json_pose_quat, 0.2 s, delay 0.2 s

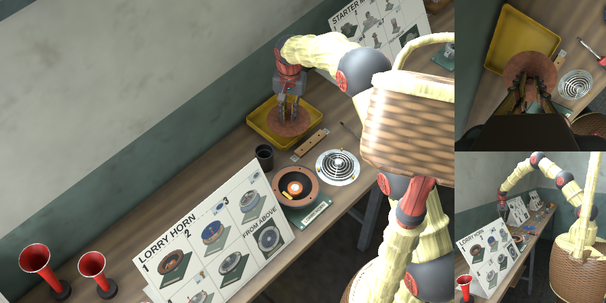R 733 31 120, -1 0 -100, -60 -80 0, 17. Base. Camera -312 505 1552, 56 -14 -82, -34 -94 -7
{"arm": {"position": [0.733, 0.031, 0.120], "rotation": [0.000, -0.949, 0.316, 0.005], "gripper": 0.017}, "base": [0.000, 0.000, 0.000]}

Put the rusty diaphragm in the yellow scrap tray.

{"arm": {"position": [0.792, 0.020, 0.084], "rotation": [0.002, -0.949, 0.316, -0.002], "gripper": 0.000}}
